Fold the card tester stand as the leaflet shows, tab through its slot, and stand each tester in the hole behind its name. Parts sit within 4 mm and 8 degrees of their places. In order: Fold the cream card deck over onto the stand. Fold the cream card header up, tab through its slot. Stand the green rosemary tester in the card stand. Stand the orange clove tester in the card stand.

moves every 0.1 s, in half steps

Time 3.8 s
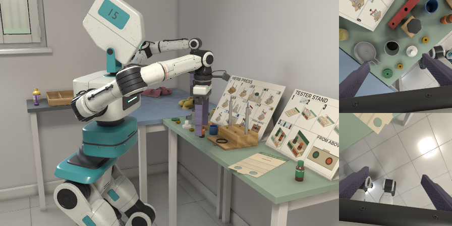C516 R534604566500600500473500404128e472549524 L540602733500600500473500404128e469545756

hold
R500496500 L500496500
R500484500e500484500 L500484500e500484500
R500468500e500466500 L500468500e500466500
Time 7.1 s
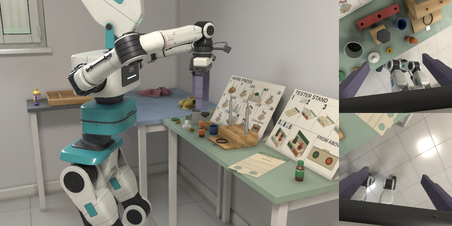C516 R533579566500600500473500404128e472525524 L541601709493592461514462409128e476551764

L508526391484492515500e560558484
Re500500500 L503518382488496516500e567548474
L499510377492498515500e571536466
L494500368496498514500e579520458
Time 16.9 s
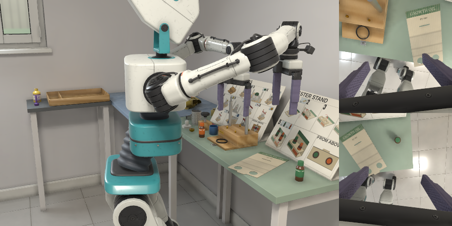C516 R603579546500600500512500401128e563525484 L571600613500600500564500423128e537530680

R499500498
hold
hold
hold
hold
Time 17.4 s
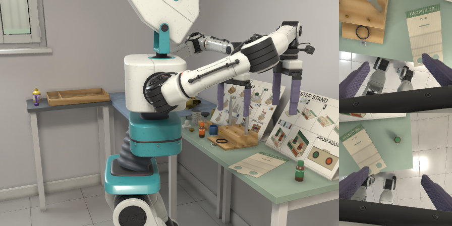C516 R603579546500600500511500401128e563525484 L571600613500600500564500423128e537530680

R487518504500508500490 L511516488495500506479
R472538510500518500469 L524536476492498509460
R460560514500530500500 L537556464487496514460
R449576517500538500460 L547568455483496520460
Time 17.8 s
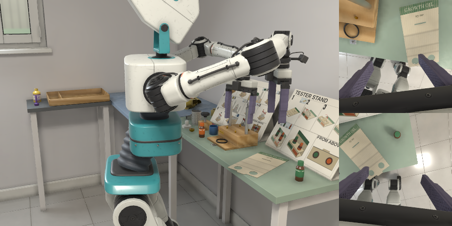C516 R596589548501600500494500400116e563527482 L578609607491599492565500424099e542535677

R443584519501540502460 L550576450481496520460
R444584521501540502460e505514494 L550578450481496520460
R443584519500542500469e506514500 L548580452481496520460
R444584521500542500481e510518505 L545578453480494518466
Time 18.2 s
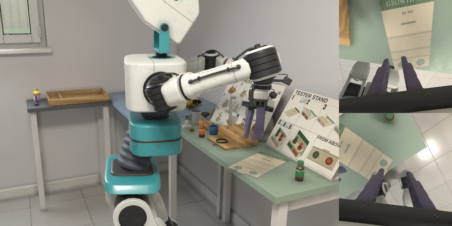C516 R583608553501600499463500407047e564530481 L588626596475594478568501426020e552549666

R446584520502540501500e512518511 L539570461486496515500
R446584520502540501500 L531560470488498510500
R447584518500542500500 L519548480493498504500
R451584517500540500500 L512536490
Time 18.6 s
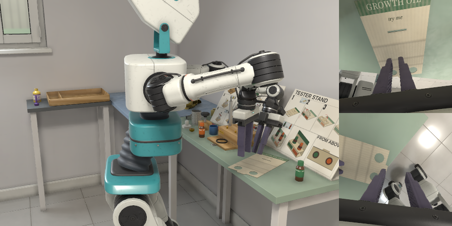C516 R572627557500600499437500423047e567535485 L594639591469590471569500428016e557561656

R458576514502530499500 L507518496
R470564511502518501500
R481548506501508502500 L500500500
R488534503
